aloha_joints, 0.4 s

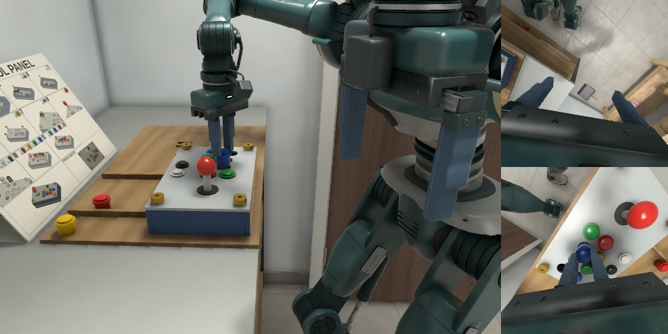R joints 109 47 -112 123 -83 76 -46, 368 -165 112, 0 1 -100, 87 49 0, 24. L joints 106 71 -78 124 -70 109 -123, 335 289 256, 0 0 -100, 0 100 0, 110. Torso joints 407. Base. Camera 546 537 401, -29 -86 -42, -95 32 -1
[1.854, 1.233, -1.369, 2.156, -1.218, 1.902, -2.149, 1.00, 1.896, 0.816, -1.947, 2.154, -1.453, 1.329, -0.796, 0.21, 0.407, 0.000, 0.000, 0.000]

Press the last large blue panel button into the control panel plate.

[1.854, 1.232, -1.369, 2.156, -1.218, 1.901, -2.149, 1.00, 1.858, 0.813, -1.967, 2.151, -1.500, 1.300, -0.789, 0.00, 0.407, 0.000, 0.000, 0.000]
